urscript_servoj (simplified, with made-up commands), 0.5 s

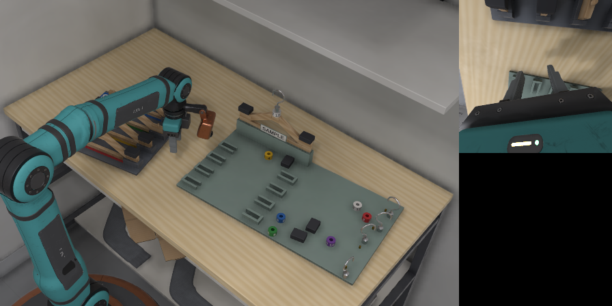R joints 6 -11 117 1 74 65, 535 -50 99, 0 1 -100, 95 31 1, 47. Camera -613 -798 1376, 65 32 -69, 46 -89 3
servoj([0.1100, -0.1848, 2.0381, 0.0122, 1.2855, 1.1380])
rq_move(146)

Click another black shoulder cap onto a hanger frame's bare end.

servoj([0.4081, -0.1366, 1.9938, 0.0044, 1.2821, 0.4878])
